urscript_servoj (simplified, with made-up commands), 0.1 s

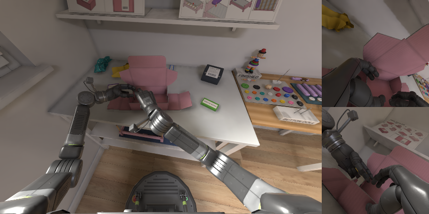R joints 34 7 -54 110 -19 -53 42, 507 109 82, 60 31 -73, 65 34 68, 44, tips 14 16 124, 23 74 125, 6 74 125, -10 40 66, -22 39 59. L joints 29 24 -3 88 85 -62 34, 564 159 86, -5 -98 -20, -98 1 18, 44, tips 15 -18 124, 23 -76 125, 6 -77 126, -10 -40 66, -22 -39 60. Torso joints 217. Base. Head 0 46. Camera 127 0 516, 61 0 -79, 0 -100 0
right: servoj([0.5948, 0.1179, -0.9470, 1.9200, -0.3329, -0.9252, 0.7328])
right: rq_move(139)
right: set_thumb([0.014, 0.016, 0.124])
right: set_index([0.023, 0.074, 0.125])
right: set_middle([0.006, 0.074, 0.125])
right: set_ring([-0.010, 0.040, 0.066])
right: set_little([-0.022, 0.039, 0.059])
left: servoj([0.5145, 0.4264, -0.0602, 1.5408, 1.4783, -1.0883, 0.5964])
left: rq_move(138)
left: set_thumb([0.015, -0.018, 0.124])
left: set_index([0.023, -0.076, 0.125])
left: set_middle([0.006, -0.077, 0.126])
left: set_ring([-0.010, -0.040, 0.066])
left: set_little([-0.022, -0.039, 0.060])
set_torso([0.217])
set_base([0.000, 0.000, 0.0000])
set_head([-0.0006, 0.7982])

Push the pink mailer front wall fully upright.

right: servoj([0.5963, 0.1156, -0.9463, 1.9170, -0.3352, -0.9211, 0.7338])
right: rq_move(182)
right: set_thumb([0.016, 0.026, 0.123])
right: set_ring([-0.010, 0.040, 0.065])
right: set_little([-0.021, 0.039, 0.058])
left: servoj([0.5108, 0.4279, -0.0698, 1.5254, 1.4710, -1.1029, 0.6188])
left: rq_move(137)
left: set_thumb([0.015, -0.017, 0.124])
left: set_middle([0.001, -0.077, 0.126])
left: set_little([-0.021, -0.039, 0.060])
set_base([0.000, 0.000, 0.0002])
